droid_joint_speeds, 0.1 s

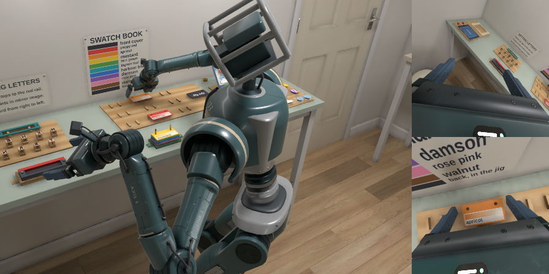R joints 89 50 -106 72 -121 57 70, 643 -437 40, 49 -33 -81, -55 -84 1, 110. L joints -15 62 65 136 77 -86 -149, 367 429 315, 88 0 -48, 9 -98 17, 110. Torso joints 374. Base. Camera -223 1080 934, 27 -79 -54, -93 -37 7

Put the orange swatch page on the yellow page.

[-0.09, -0.04, 0.00, -0.11, -0.01, -0.10, -0.01, 0.00, 0.00, 0.00, 0.00, 0.01, 0.00, 0.00, 0.01, 0.00, 0.000, 0.000, 0.000, 0.00]
